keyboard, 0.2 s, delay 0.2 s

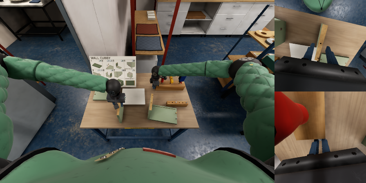R 160 814 625, 0 100 0, 16 0 -99, 11. L -133 667 352, 0 100 0, -100 0 4, 39. Base. Head 0 54. Camera 857, 0 82 57, 100 0 0

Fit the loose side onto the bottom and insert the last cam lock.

R> x11 L> f20 w1
